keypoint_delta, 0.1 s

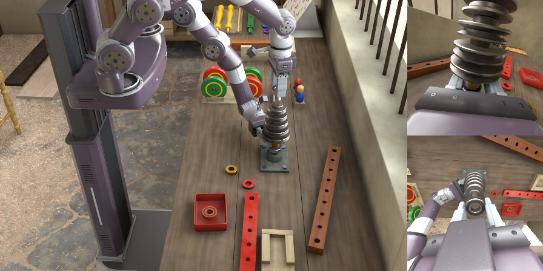R 202 772 1233, 0 100 0, 14 0 -99, 45. L 203 975 1228, 36 0 -93, -93 0 -36, 42. Base. Camera 1869, -3 61 79, 100 5 0

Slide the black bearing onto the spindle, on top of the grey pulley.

R501500499501500490498500510 L499502500499500500499500500 B500500500
